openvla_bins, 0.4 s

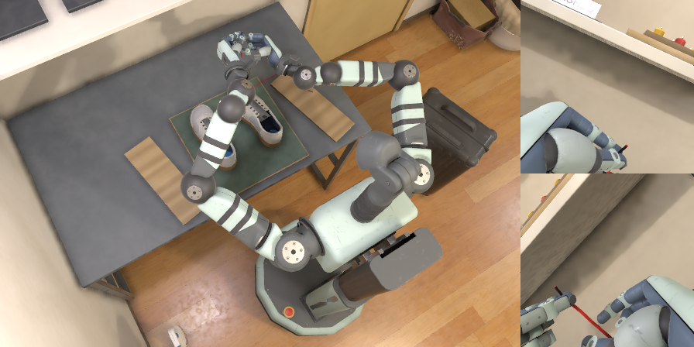R -51 -364 1264, -98 3 -22, -11 -94 33, 9, tips 13 24 105, 13 54 105, 5 37 62, -9 33 55. L -54 -376 1220, 43 -69 58, 88 46 -10, 0, tips 11 -35 106, 14 -45 106, 5 -38 54, -8 -36 48. Base. Camera 2260, 6 -35 -94

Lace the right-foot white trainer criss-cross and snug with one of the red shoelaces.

124 128 128 128 128 128 23 128 130 128 128 127 128 128 128 128 128 128 128 128 128 128 128 128 128 0 128 128 128 128 128 128 128 128 128 128 128 128 128 128 128
